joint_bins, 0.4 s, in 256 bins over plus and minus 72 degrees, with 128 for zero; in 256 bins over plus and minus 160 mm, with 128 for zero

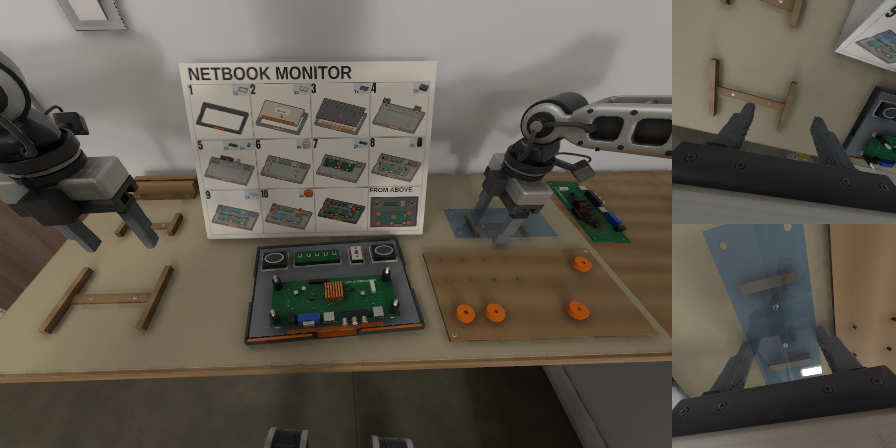R joints 101 45 -117 84 -80 72 -60, 504 -278 872, 0 0 -100, -100 -9 0, 77. L joints 127 79 -122 124 -82 90 52, 338 326 964, 0 0 -100, 15 -99 0, 70. Torso joints 382. Base. Head 4 47. Camera 119 5 1255, 68 4 -73, 7 -100 0

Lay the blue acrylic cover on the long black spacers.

130 129 129 129 129 131 128 160 128 128 128 128 128 128 128 163 128 128 128 128 128 128
